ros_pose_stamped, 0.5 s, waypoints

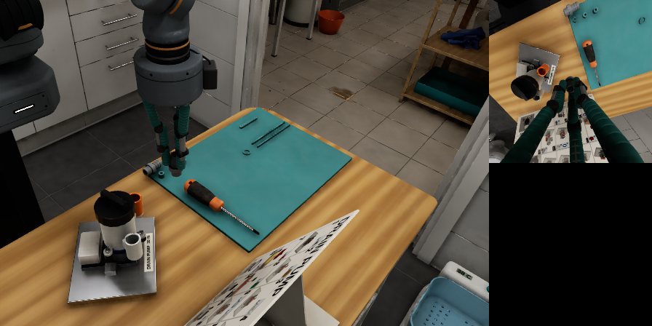R 446 234 194, 2 2 -100, -39 92 1, 17. Base. Camera 879 -121 672, -47 60 -65, 74 67 8
pose: {position: {x: 0.4456, y: 0.2335, z: 0.1935}, orientation: {x: -0.201, y: 0.980, z: 0.007, w: 0.011}}
gripper: {position: 0.0168}
base: {forward: 0.0000, left: 0.0000, turn_left: 0.000}

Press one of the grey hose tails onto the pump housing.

pose: {position: {x: 0.4101, y: 0.1655, z: 0.2004}, orientation: {x: -0.178, y: 0.984, z: 0.002, w: 0.003}}
gripper: {position: 0.0123}
